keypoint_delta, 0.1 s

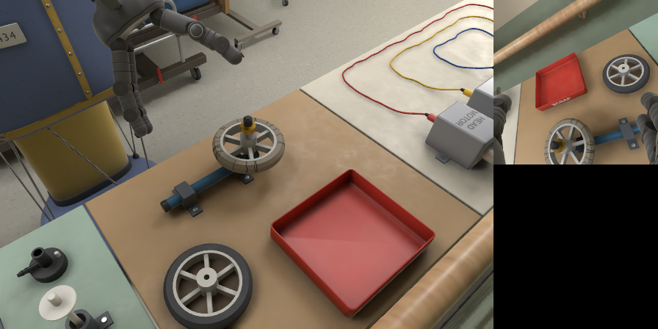R -105 358 471, 58 65 -49, -81 47 -34, 152, tips 0 -92 177, 15 90 178, -15 90 178. Camera 1384, -2 75 66, 100 2 0

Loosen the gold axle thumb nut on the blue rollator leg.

R503500500495501489501507512t500507500i500493500m500493500
